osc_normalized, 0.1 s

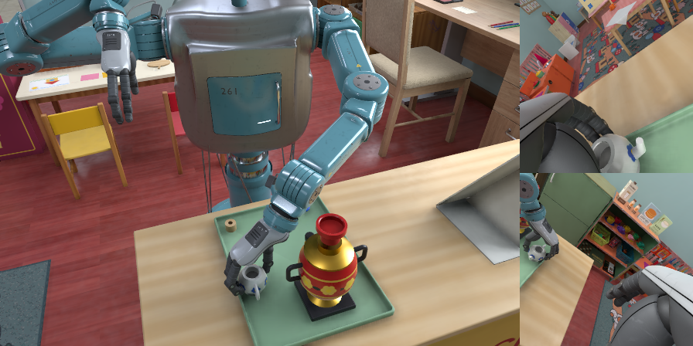R 406 -242 310, 0 0 -100, 100 0 0, 96, tips 15 -12 123, 21 106 124, 4 106 125. L 656 -27 40, 0 0 -100, -50 86 0, 51, tips 15 -12 124, 21 -78 125, 4 -78 125. Base. Camera 1152 -32 682, -79 5 -61, 9 100 -3

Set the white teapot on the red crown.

[0.000, 0.000, 0.000, 0.000, 0.000, 0.000, -1.00, 0.000, 0.000, 0.000, 0.000, 0.000, 0.000, 0.000, 0.000, 0.000, 0.000, 0.000, 0.000, 0.000, 0.000, 0.000, 0.26, 0.000, 0.000, 0.000, 0.000, 0.000, 0.000, 0.000, 0.000, 0.000, 0.000, 0.000, 0.000]
